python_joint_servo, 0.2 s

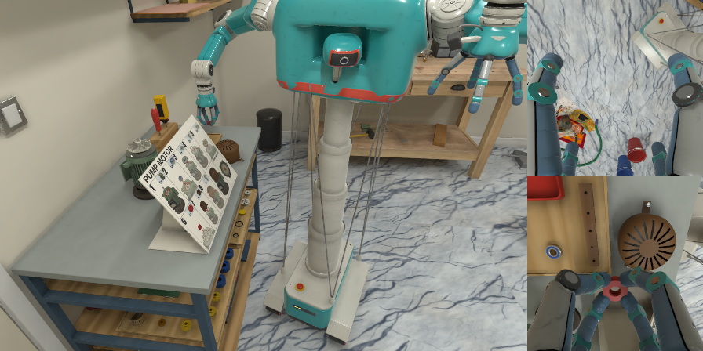R joints -53 63 15 129 57 -70 -51, 119 -506 998, 1 -1 -100, 43 90 0, 18, tips 0 -16 121, 15 0 122, 0 16 122, -16 0 122. L joints 55 80 -26 124 -75 110 -31, 341 344 1304, 0 0 -100, 0 -100 0, 126, tips 0 73 123, 73 0 123, 0 -73 123, -73 0 123. Torso joints 671. Base. Camera 1059 257 1528, -73 -40 -56, -46 89 -3
right.servo_j([-0.924, 1.105, 0.261, 2.249, 0.995, -1.225, -0.883])
right.gripper.move(0.018)
right.move_thumb(0.000, -0.016, 0.121)
right.move_index(0.015, 0.000, 0.122)
right.move_middle(0.000, 0.016, 0.122)
right.move_ring(-0.016, 0.000, 0.122)
left.servo_j([0.955, 1.393, -0.462, 2.168, -1.309, 1.919, -0.541])
left.gripper.move(0.126)
left.move_thumb(0.000, 0.073, 0.123)
left.move_index(0.073, 0.000, 0.123)
left.move_middle(0.000, -0.073, 0.123)
left.move_ring(-0.073, 0.000, 0.123)
torso.move(0.671)
base.move(0.000, 0.000, 0.000)

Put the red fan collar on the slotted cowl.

right.servo_j([-0.907, 1.027, 0.108, 2.290, 0.823, -1.204, -0.814])
right.gripper.move(0.003)
right.move_thumb(0.000, -0.006, 0.116)
right.move_index(-0.004, 0.000, 0.111)
right.move_middle(0.000, 0.000, 0.113)
right.move_ring(0.001, 0.000, 0.113)
